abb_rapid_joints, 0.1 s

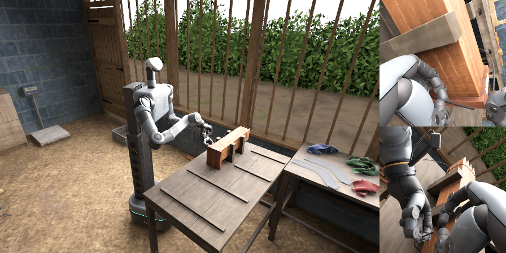R joints 42 45 -59 124 37 -64 16, 502 10 992, 21 -9 -97, 47 88 2, 0, tips 17 35 107, 24 53 109, 6 45 65, -13 42 58. L joints -6 13 -21 108 62 -41 65, 513 -3 921, 6 -100 5, -83 -3 55, 0, tips 16 -41 107, 24 -48 108, 6 -45 63, -14 -43 57. Torso joints 729. Base. Camera 873 -1435 1815, -30 85 -44, 94 34 0
T_ROB_R: MoveAbsJ [42.1,45.2,-58.7,124.2,37.0,-63.7,15.6], vmax, fine, tool0;
T_ROB_R: g_MoveTo 0.0;
T_ROB_R: Set_thumb [17.4,35.1,107.4];
T_ROB_R: Set_index [24.5,53.3,109.4];
T_ROB_R: Set_middle [5.6,44.9,65.4];
T_ROB_R: Set_ring [-13.4,41.7,58.2];
T_ROB_L: MoveAbsJ [-6.1,12.5,-20.9,108.1,61.9,-41.0,64.6], vmax, fine, tool0;
T_ROB_L: g_MoveTo 0.0;
T_ROB_L: Set_thumb [15.7,-40.6,107.1];
T_ROB_L: Set_index [24.0,-48.0,108.1];
T_ROB_L: Set_middle [5.6,-45.0,63.5];
T_ROB_L: Set_ring [-13.5,-42.5,56.6];
Set_torso [728.6];
Set_base [0.0,0.0,0.0];

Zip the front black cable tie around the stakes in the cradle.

T_ROB_R: MoveAbsJ [41.6,45.5,-58.4,123.8,37.7,-62.3,14.7], vmax, fine, tool0;
T_ROB_R: Set_thumb [17.9,39.4,105.6];
T_ROB_R: Set_index [24.6,49.9,107.6];
T_ROB_R: Set_middle [5.6,45.0,65.3];
T_ROB_R: Set_ring [-13.3,41.7,58.1];
T_ROB_L: Set_thumb [18.0,-48.0,103.7];
T_ROB_L: Set_index [23.2,-40.7,103.3];
T_ROB_L: Set_middle [5.6,-45.1,63.5];
T_ROB_L: Set_ring [-13.4,-42.4,56.1];
